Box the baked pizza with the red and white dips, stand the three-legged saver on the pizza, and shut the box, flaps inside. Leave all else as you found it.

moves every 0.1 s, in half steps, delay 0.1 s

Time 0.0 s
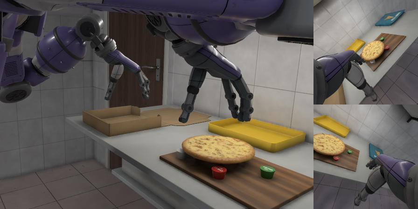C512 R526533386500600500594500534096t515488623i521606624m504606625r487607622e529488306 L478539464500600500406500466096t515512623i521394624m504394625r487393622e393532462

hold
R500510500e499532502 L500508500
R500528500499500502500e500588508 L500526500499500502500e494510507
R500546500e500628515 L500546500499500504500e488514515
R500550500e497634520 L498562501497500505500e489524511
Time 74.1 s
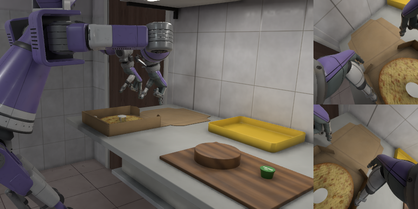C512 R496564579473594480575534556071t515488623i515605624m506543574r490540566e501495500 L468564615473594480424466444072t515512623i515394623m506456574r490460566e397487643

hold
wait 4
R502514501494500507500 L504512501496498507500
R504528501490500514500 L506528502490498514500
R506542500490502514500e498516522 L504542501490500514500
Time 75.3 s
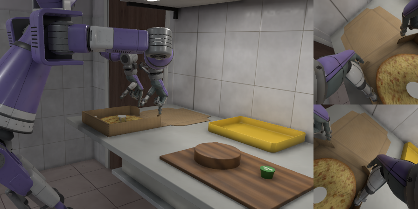C512 R495576578464589472571546553071t515488623i515605624m506543574r490540566e501502505 L468576615463589473429454447072t515513623i515394623m506456574r490460566e402495641

R472510480 L475510479
R470502480 L471502478
R471500478 L470500480
R476500475 L469500483
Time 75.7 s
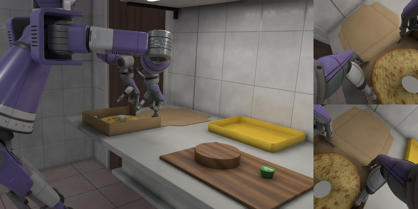C512 R490578574463589473571545553071t515488623i515606624m506543574r490540566e501502501 L462578610464589473429455446073t515513623i515393623m506456574r490460566e399494642

R481500472 L468500489i501501501
R485500471 L469500494i501502501
R489500472 L469500498
R493500473e501490482 L471502500i500502501
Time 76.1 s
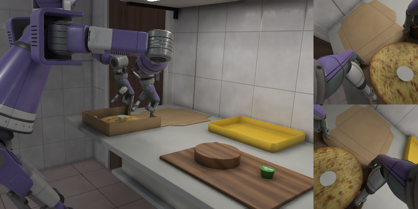C512 R486578568464589473571545553071t515488623i516606624m506543574r490540566e501502496 L456578608464589473428455446073t515513623i516394624m506456574r490460566e395494644

R494500476i499499500e500490484 L475502500
R495500486e499498487 L485500500
Li499501500
hold
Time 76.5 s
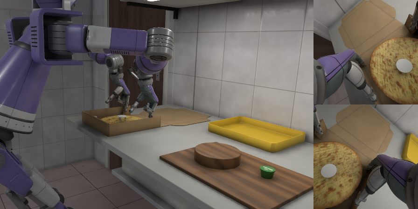C512 R484578564463589473571545553071t515488623i515606623m506543574r490540566e501501493 L452578608464589473428455447072t515513623i516395624m506456574r490460566e392494645

R500500500
L498500499
hold
hold
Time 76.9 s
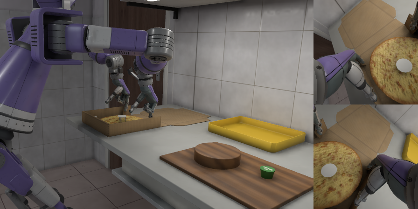C512 R484578564463589473571546553071t515488623i515606623m506543574r490540566e501501493 L451578608464589473429455447072t515513623i515395624m506456574r490460566e392494645

Li500500499
Ri500499500
hold
Li499502501
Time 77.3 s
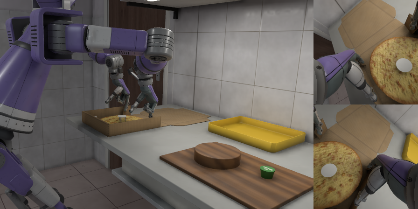C512 R484578564463589473571546553071t515488623i515605623m506543574r490540566e501501493 L451578608464589473429455447072t515513623i516395623m506456574r490460566e392494645

Ri500498500 Li499504502
Ri500497501 Li500507502
Ri500496501 Li500507502
Ri500495502 Li500506501
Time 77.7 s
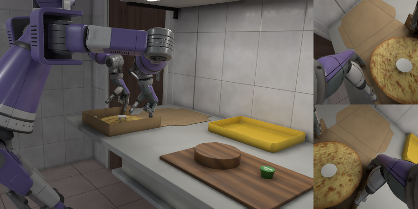C512 R485578564463589473571546553070t515488623i515603624m506543574r490540566e501501493 L451578608464589473429455447069t515513623i515401625m506456574r490460566e392494645

Ri500494502 Li500504501
R502490507i500494502 L508490500i500503501
R505474518i500495501 L518472501i500502501
R510460523502502494500 L526458505503498497500e510474494
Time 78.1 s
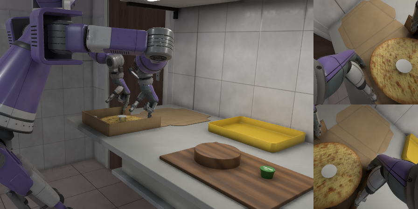C512 R485576566463589473571546553066t515488623i516596626m506543574r490540566e501500494 L453576609464589473429455446067t515513623i515405626m506456574r490460566e393493645

R516454519506506487500i500504499 L525454509508494492500i500495499e505468495
R525454515509510482500i500509498 L521454520516490486500i500491498
R539458510511514476500i500509498 L520460532519486482500i500491497
R559474512513516476500 L527476553519486482500
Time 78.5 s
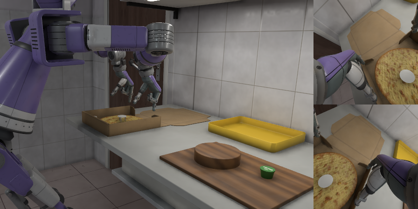C512 R491566570474595481580532550070t515488623i515604624m506543574r490540566e501496494 L459566613474595480429468437071t515513623i515397625m506456574r490460566e392487644

R581496516512514478500e500494494 L538496574519486482500i500498499
R593510517510512480500 L544508584517486484500
R597510516510512478500 L543510588517488484500e502510501
R595512515510514478500 L541510588517488484500e502510501
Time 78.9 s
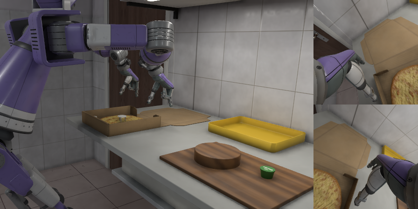C512 R511567573488599491589515543071t515488623i515605624m506543574r490540566e501496494 L468567631488599491433485427070t515513623i515399625m506456574r490460566e392488645

R595510515512514478500 L541510586517488484500e506516500
R597512518512512478500 L545512587517488482500e513520497
R595514517512512480500 L545514587517486482500e520524495
R588514518512514478500 L542514582519486482500e522526494
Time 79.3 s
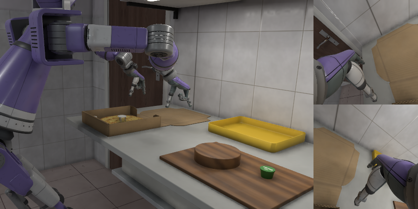C512 R533569577503600499594498535071t515488623i515605624m506543574r490540566e501499496 L478569651501600503440503420070t515513623i515399625m506456574r490460566e394492644

R583518516511516474500 L540520575521486483500e527532491
R564524515512516472500 L534524557522484481500e528534489
R546532514512516472500 L526532540524482480500
R532538513512516472500 L520536526524482480500
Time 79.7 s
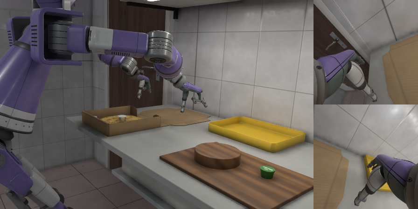C512 R548574581522597506595477522071t515488623i515605624m506543574r490540566e501506502 L486574665512597520452523416070t515513623i515399625m506456574r490460566e400499642

R521536514512518472500 L519536515524484482500
R515532512511516476500 L515532512521486485500
R510524509507510481500 L510524509516490488500
R507514504503506488500 L505514503510494492500
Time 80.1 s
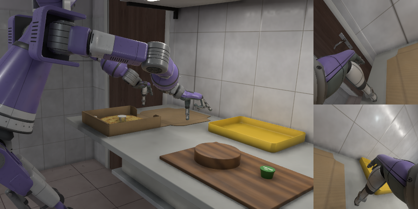C512 R553581584540591509591459509071t515488623i515605624m506543574r490540566e498514509 L490581668521591536465542416070t515513623i515399625m506456574r490460566e406508638

R501506502502502494500 L502506501
hold
hold
L500502500
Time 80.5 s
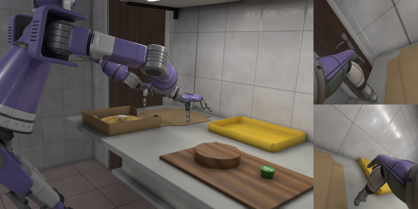C512 R553581584542590510590457509071t515488623i515605624m506543574r490540566e498515510 L490581669521590537466543416070t515513623i515399625m506456574r490460566e407509638

R500508500 L500508500
R502514501 L500516500
R501518502 L502518501
R501518502e495504509 L501516502
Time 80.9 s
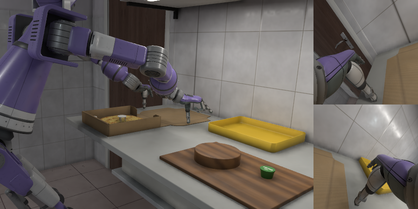C512 R553584584542590509590457509071t515488623i515605624m506543574r490540566e497517510 L490584669521590537465543416070t515513623i515399625m506456574r490460566e407511637

R499518502 L500516500
R500514500 L500516500
R500510500 L500512500
L500506500500498500500t501499500
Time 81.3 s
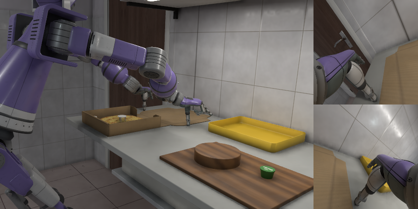C512 R553586584542590510590457509071t515488623i515605624m506543574r490540566e497518512 L490586669521590537465543416070t514513623i515399625m506456574r490460566e408513636

hold
hold
hold
R497506505 L505506497t502499501e505498495
R493506511t501499500 L508504492e512498493
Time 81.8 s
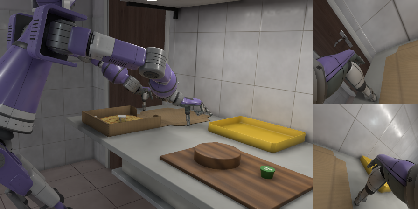C512 R553586584541591510590458509071t515488623i515605624m506543574r490540566e497518512 L490586669521591537466542416070t514513622i515399625m506456574r490460566e408513636

R492506514 L509504488t503499500
R492506512 L509504490t504500500
R494506509 L506504491t504501500
R494506507t505496499 L505504495t505502500
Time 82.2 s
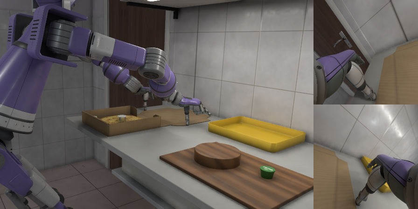C512 R552586586541591509590458509069t512490623i515605624m506543574r490540566e496518514 L492586667521591537466542416067t512510623i515399625m506456574r490460566e410513635

Rt507495499 Lt506503499
Rt508494499 L503504497t507504499
Rt509494499 Lt508504498
Rt510493498 Lt509504499
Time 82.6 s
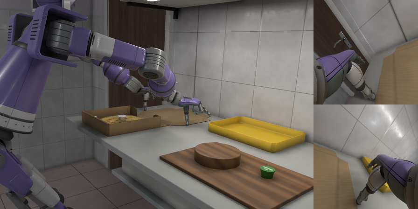C512 R552586586542590509590458509068t511491624i515605624m506543574r490540566e496518514 L492586666521590537466542416067t512509623i515399625m506456574r490460566e410513635

hold
R497506505502500501500t511492498 L503504497499500498500
R497502503509500505500t511492498 L502500499493500494500t510502499
R500496500516500510500t512491498 L499496502487500488500t512502500
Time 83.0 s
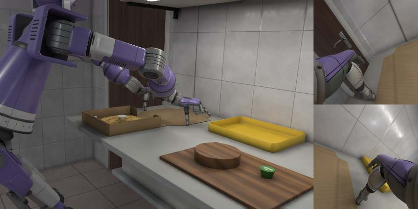C512 R552586586541591510590458509068t511491624i515605624m506543574r490540566e497518513 L492586666521591536465542416067t512509623i515399625m506456574r490460566e409513635

R502496501521496516500 L501494504479504484500t513500500
R503496503525490521500t512491497 L503494505474510483500t511500500
R503498503527488524500e508490461 L505496505470512480500
R503498505527486524500 L507496504470514480500t511502499
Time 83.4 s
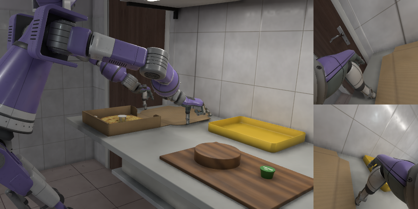C512 R553586585529592525594468509070t515489623i515605624m506543574r490540566e499517504 L491586668532592521465532412064t514506624i515399625m506456574r490460566e401512640

R502498507527486524500t511492497 L507498504470514482500t510503499e471494515
R500500508527486524500t511492497 L508498502470514482500t509503499
R500498508527486524500 L508498500470514480500t508503500
R500498508527486524500 L507500498470514480500t506502500
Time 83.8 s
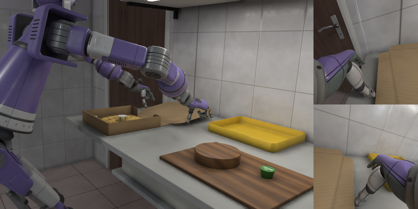C512 R554586586510589544597482515072t514487623i515605624m506543574r490540566e499517497 L493586669545589497458518411063t513505623i515399625m506456574r490460566e394512643

R497496512523484521500t512493498 L509498496473516484500t505503500
R494496515520480518500t512494498 L512496493478520488500t507503499
R492490521510474509500 L515490490489526493500
R489486526502470501500t512497499 L519488484501530498500
